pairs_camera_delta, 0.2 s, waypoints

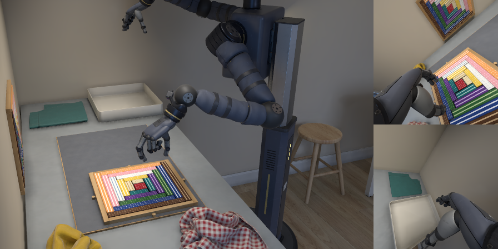R -248 -449 1936, -1 91 40, -88 -20 43, 96, tips 15 -12 123, 21 106 124, 4 106 125, -13 107 122, -28 104 102. L -105 99 1348, 0 93 38, 93 -14 35, 60, tips 15 -9 124, 24 -84 125, 6 -84 125, -10 -40 66, -21 -39 60. Base. Camera 804, 1 -91 -40

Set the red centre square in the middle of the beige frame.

done
